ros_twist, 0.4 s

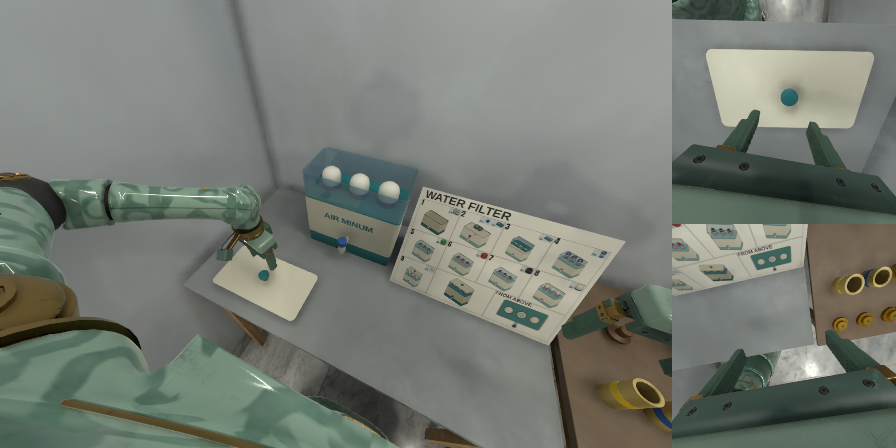R 384 -318 271, 0 0 -100, 0 -100 0, 110. L 372 360 108, 1 0 -100, 22 97 0, 66. Base. Head 24 48. Camera 135 32 639, 61 27 -74, 41 -91 0

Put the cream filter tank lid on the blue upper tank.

right_twist: {linear: {x: 0.000, y: 0.000, z: 0.000}, angular: {x: 0.00, y: 0.00, z: 0.00}}
right_gripper: {position: 0.110}
left_twist: {linear: {x: -0.039, y: 0.013, z: -0.080}, angular: {x: 0.00, y: 0.00, z: 0.07}}
left_gripper: {position: 0.066}
cmd_vel: {linear: {x: 0.000, y: 0.000}, angular: {z: 0.000}}
head: {pan: 0.00, tilt: 0.00}
